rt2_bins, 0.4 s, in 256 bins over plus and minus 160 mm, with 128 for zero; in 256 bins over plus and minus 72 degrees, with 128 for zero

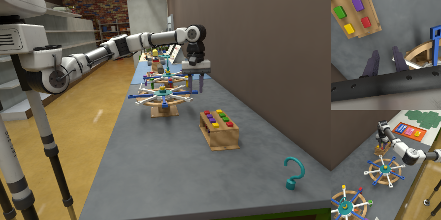R 786 10 156, -1 1 -100, -97 24 1, 31. Base. Camera 497 -791 402, 18 92 -36, 98 -21 -6

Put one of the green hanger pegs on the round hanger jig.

0 166 58 102 128 128 136 183 128 128 128
